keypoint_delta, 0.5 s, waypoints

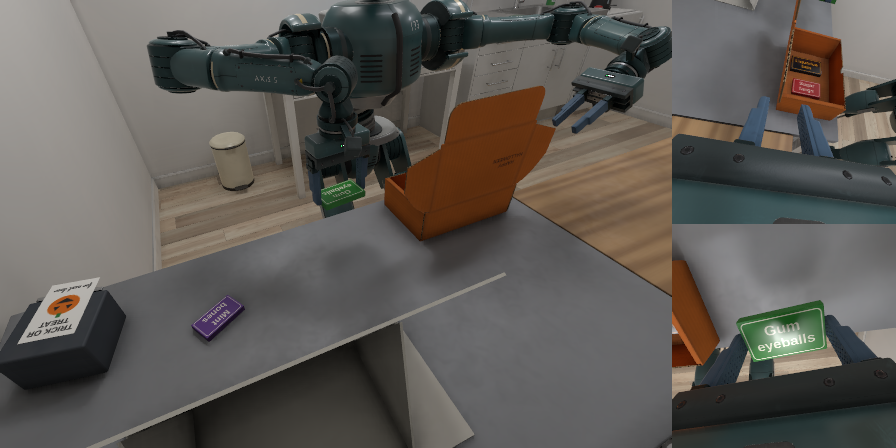R -11 361 555, -1 100 0, -87 -1 -50, 89. L 470 291 670, -75 57 -34, -40 1 92, 34. Base. Camera 489, -3 63 78, 100 5 0

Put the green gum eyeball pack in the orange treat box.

R693517571499499487503500513 L500500500 B500500500
